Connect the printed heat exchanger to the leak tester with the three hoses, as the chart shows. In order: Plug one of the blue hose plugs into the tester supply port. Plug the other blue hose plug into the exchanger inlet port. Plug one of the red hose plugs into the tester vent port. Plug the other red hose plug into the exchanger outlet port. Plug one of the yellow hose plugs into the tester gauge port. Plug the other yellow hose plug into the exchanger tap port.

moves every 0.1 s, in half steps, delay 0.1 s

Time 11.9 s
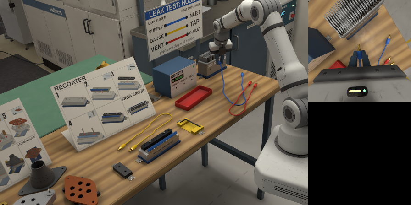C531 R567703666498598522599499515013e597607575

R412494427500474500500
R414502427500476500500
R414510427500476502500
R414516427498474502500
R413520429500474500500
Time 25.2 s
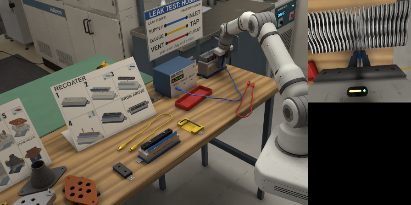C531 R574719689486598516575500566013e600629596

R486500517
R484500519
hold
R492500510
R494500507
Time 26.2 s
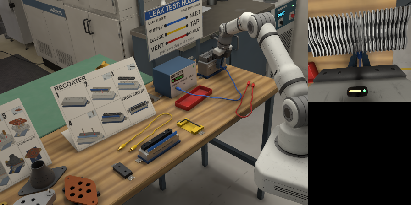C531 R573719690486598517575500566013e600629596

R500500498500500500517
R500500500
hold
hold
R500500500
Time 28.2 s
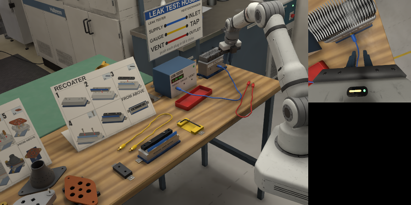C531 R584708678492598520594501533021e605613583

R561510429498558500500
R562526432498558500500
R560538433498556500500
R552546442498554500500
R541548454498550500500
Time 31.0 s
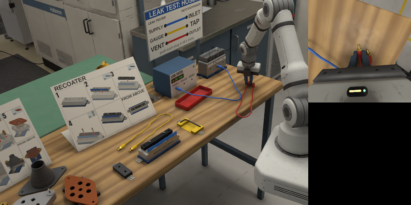C531 R606730652509598518589500454013e610607578

R492436500500482500500
R482414500500468500500
R453404498502454500500
R424414493502446500500
R392440490502444500500
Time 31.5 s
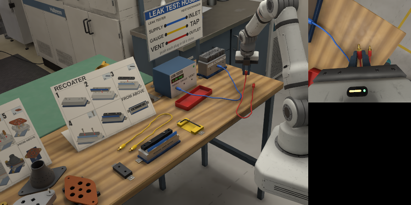C531 R600712652504598521598501478013e610600569

R374470488500448500500
R366494487500450500500
R363502488502450502500
R366512487502450502500
R368520487502450502500
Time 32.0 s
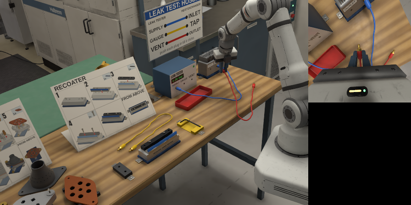C531 R568707649495598521597500524013e600599564

R377528489502452502500
R391530494502456502500
R418536502502464502500
R444540510502470502500
R468538515500478502500
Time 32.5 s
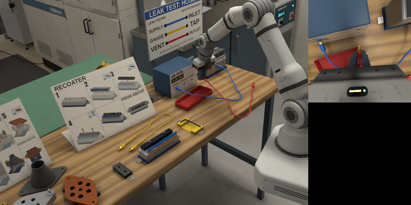C531 R540715648486597519580500560013e586608570

R482528515500486500500
R492516508500492500500
R497506503
hold
hold
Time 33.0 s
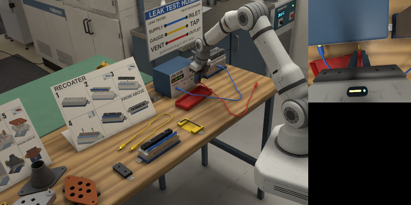C531 R537719650484597517575501566013e584611573

R500500500
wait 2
R500500502
R497502505
R494502509
R492502508502500498500
R492500508
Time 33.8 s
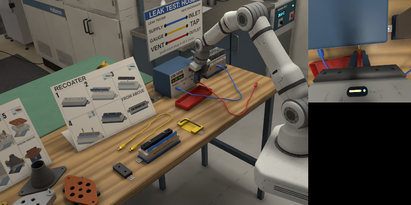C531 R536720652484597517576500565013e584612574

R492498508
R492498508
R492500508
R490500510
R489500514
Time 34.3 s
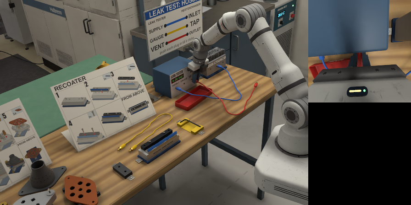C531 R535720653485597518576499565013e583614576

R487500513
R487500513
R484500517
R481500520
R481500520
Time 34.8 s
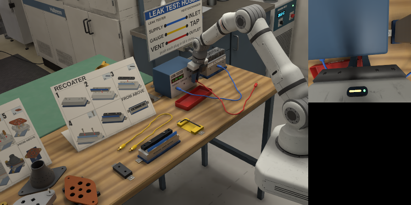C531 R534720654485597518575500566013e582615576

hold
hold
R498504502498500498500 B500500500
hold
R500504500
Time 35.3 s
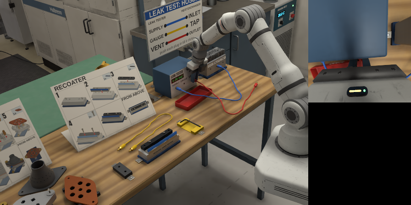C531 R533719655484597519575500566013e582614576

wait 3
R500502500
R500502498
hold
hold
R500502500498502498516
hold
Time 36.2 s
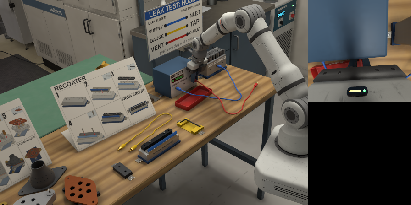C531 R534719655484597519575500566013e582614576

hold
hold
hold
R500490500
R507478497498502500500
R528460492500516500500
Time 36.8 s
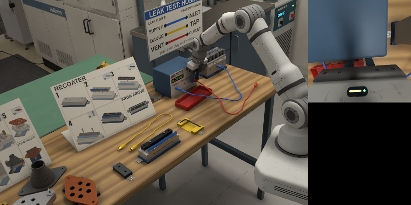C531 R534718655485597518576500565029e583614575

R556452488500532500500
R589454489498542500500
R612466492498546498500
R624476495498548498500
R626480493498552498500
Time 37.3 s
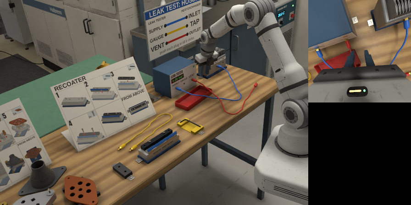C531 R550709653490597521590500543029e591605569

R629488492498552500500
R629498492498554500500
R629508490498554500500
R627516489498554498500
R626524487498552498500
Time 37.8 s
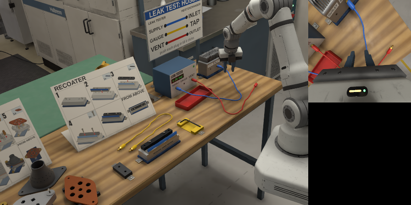C531 R585708650501598522600500494029e606598564

R622532486498550498500
R605542488498546500500
R582546491498542500500
R553542493498532500500
R528528496500520498500
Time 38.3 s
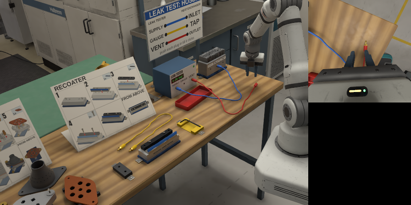C531 R611717647509598518589500455029e613600568

R513514497500510498500
R504506499
hold
hold
hold
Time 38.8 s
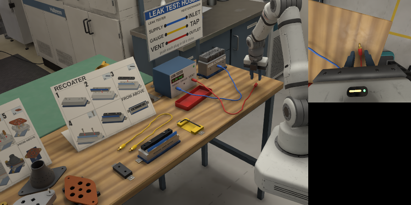C531 R614720647511598517586499449029e614600569

R500512498
R502526498
R503538497500502502500
R502540498
R502536498
R500528500
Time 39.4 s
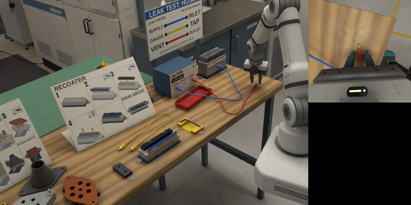C531 R614728646510598517586500448029e614603574

R500516498
hold
hold
R500502500500500500470
hold
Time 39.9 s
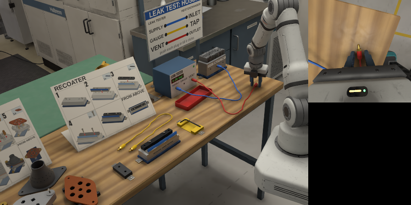C531 R614730646510598517586500448029e613604575

hold
hold
hold
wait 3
R500490500500498500500
R497474503500494500500
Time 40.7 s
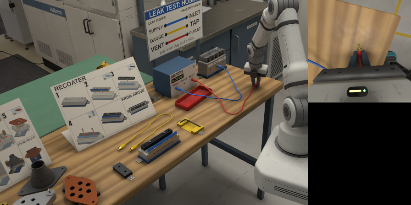C531 R614730646510598517586500449013e613604575

R492446508500482500500
R482426515500468500500
R470412524502454500500
R454412531502446500500
R431426542500442500500
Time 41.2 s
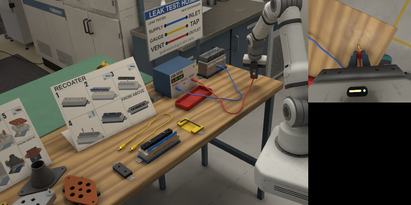C531 R610714650505598520596500472013e613598566

R413446552500442500500
R399472560500442500500
R394488561502442500500
R397508557502442500500
R404526555502444502500
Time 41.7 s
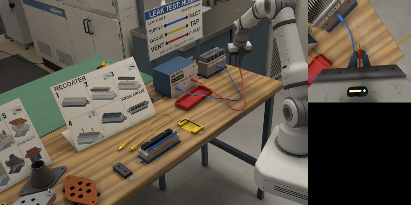C531 R589704662497598521598500517013e607602571

R419538550502450502500
R436544541502456502500
R453546528502464500500
R465546521502470500500
R476536515502478500500
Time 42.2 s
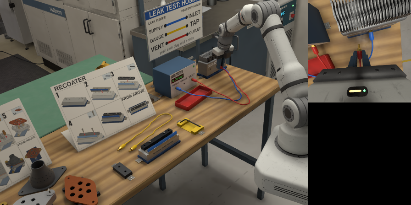C531 R570713673488598518583500556013e599614583

R486526509500484502500
R493514505
R498508500500498500500
R500500500
hold
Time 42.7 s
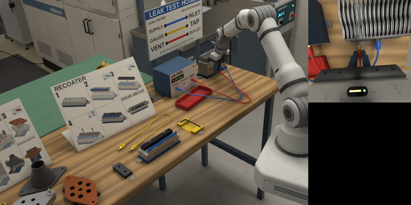C531 R566719676485597517575500566013e597619587

hold
hold
R500500502
R499500506
R496500509498500500500
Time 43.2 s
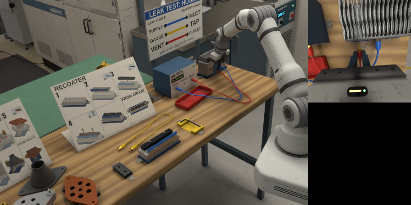C531 R566719676485598517575500566013e597620588

R494500511
R492500510
R492500508
R492498508
R492498508
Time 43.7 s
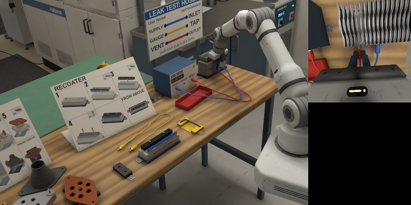C531 R564719679486598516575500566013e596622590

R492498510
R489498512
R489498514
R489498512
R487498513
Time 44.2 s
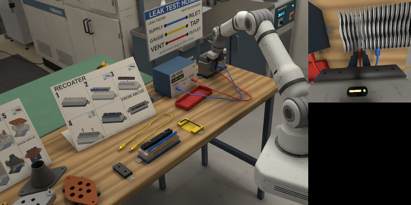C531 R563719680486598515575501566013e595624591

R484498517
R484498517
hold
R492498510
R494498507
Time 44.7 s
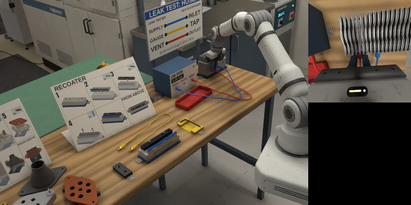C531 R562719681487598514575501566013e595625592

R497498503
R500498500
R503498497
hold
R503498495
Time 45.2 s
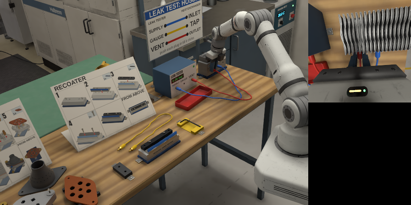C531 R562719681486598516575500566013e595624591

hold
hold
R502500498500500500516
R500502500
hold
hold
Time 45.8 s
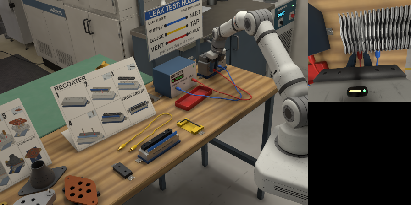C531 R562720681486598517576500565025e595624591

hold
hold
R500486498
R499472494500498500500
R490458473500488500500
R476456450500478500500
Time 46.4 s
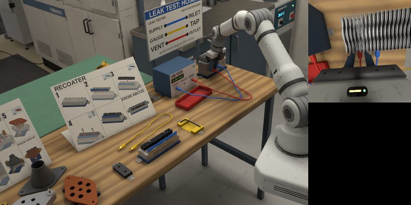C531 R562716680485598516575500566029e595621588

R452464430500474500500
R434476418500474500500
R423488411498472500500
R421490411498470500500
R421490411500468500500
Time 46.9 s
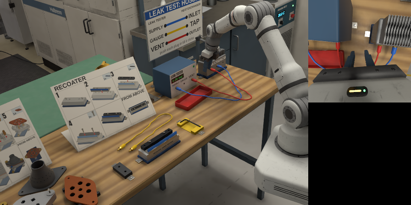C531 R550710663483598513560500580029e592612579

R421490411500468500500
R421490411500470500500
R421490411498470500500
R421492411498470502500
R421492411498468502500
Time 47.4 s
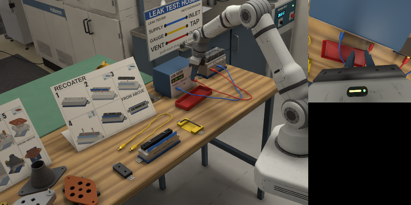C531 R530708641480598508536500593029e585606567

R423492411500468500500
R424494409500470500500
R422496409500470500500
R422496409498470502500
R424500409498468500500
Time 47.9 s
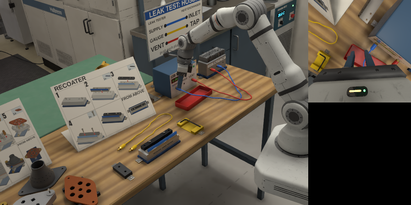C531 R508706616479598502507500600029e576604556

R424502409500468500500
R424502409500470500500
R424502409500470502500
R426504410500470502500
R426508408500468500500
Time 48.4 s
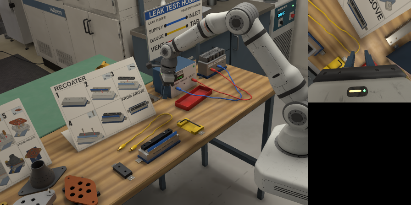C531 R489707593479598496480500598029e566606548

R424508407498470500500
R424510407498470500500
R426510410500470502500
R426510410500468502500
R426510408500468500500
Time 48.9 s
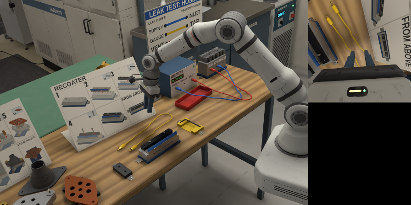C531 R469709570481598490454500589029e555612541

R426510410500470500500
R426512408500470502500
R430516411500470502500
R436530420500472500500
R447540433500474500500
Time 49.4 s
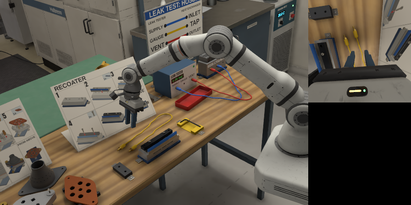C531 R451712547485598486432500574029e542623533

R465540455498480502500
R481528475498486502500
R493514492
R497506497
hold
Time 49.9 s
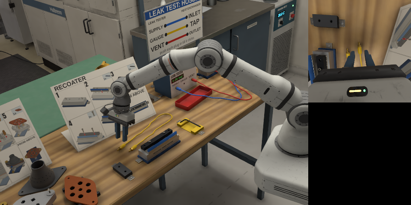C531 R444720539487598484423500564029e536629531

hold
hold
R500510498502498500500
R498524498
R499538496500496500500
R497540495
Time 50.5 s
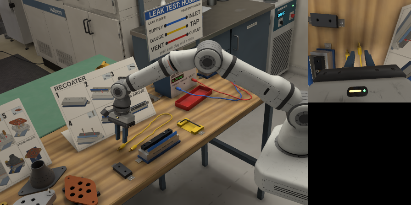C531 R444723539487598484423500563029e535631530

R498538498
R500528498
R502516500
hold
hold
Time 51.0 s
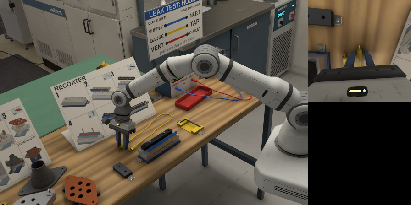C531 R444730538487598484422500562029e534634531

R500502500500500500470
hold
hold
hold
hold
